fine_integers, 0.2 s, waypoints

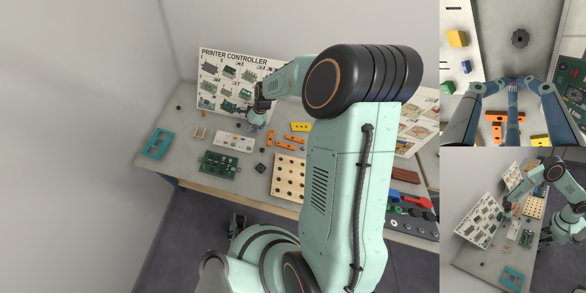R 498 182 22, 0 1 -100, 87 -50 0, 14, tips 0 -15 147, 14 8 147, -13 8 147. Base. Camera 32 227 669, 44 13 -89, 28 -96 0
49774,18175,2236,-27145,-15697,-80,1446,0,-1492,14708,1352,793,14732,-1302,766,14713,0,0,0

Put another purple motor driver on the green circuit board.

49767,18174,2234,-27145,-15696,-77,0,0,-1292,14608,1152,593,14632,-1102,666,14613,4,-6,0
